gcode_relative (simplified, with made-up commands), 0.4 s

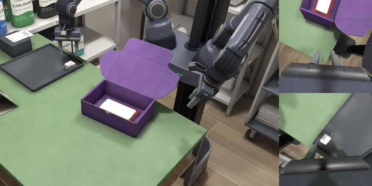R 458 -388 88, 0 0 -100, 70 -71 0, 58. L 420 250 147, 7 -37 -93, -91 -40 9, 34. Base. Camera 1268 599 881, -64 -44 -63, -62 78 8

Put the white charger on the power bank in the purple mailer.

T1 G91 G1 X0.4 Y1.3 Z0.3 A0.1 B0.1 C15.3 S57.7
